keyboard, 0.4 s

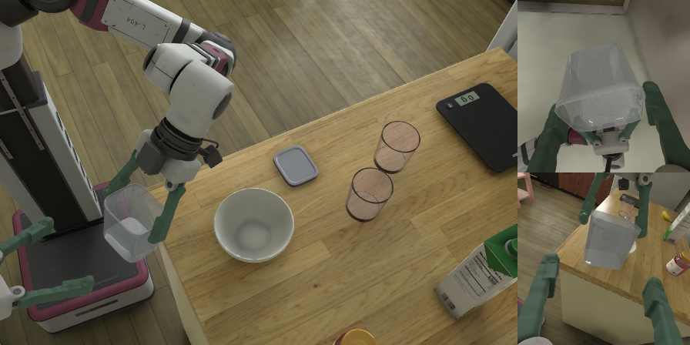R -242 656 269, 70 42 58, 65 -2 -76, 100. L -151 653 340, -49 73 -47, 72 4 -69, 88. Camera 888, 4 84 53, 100 -5 0

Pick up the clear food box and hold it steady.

L> a26 r7 s15 k4 e5 j1 x6
